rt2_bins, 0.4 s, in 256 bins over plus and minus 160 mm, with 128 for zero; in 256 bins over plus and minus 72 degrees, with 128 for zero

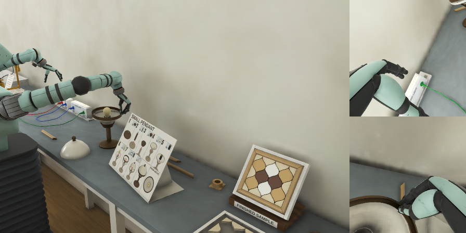R 608 -286 206, -28 18 -94, 72 -60 -33, 0, tips 13 34 104, 18 43 106, 5 45 105. L 470 289 314, 0 -1 -100, -92 40 -1, 81, tips 12 10 103, 18 -89 104, 4 -89 105. Base. Camera -419 -1788 845, 65 67 -35, 72 -70 0

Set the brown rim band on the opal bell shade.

0 128 129 127 123 122 128 255 128 128 128 128 128 128 128 127 127 128 128 128 128 128 128 0 128 128 128 128 128 128 128 128 128 128 128 128
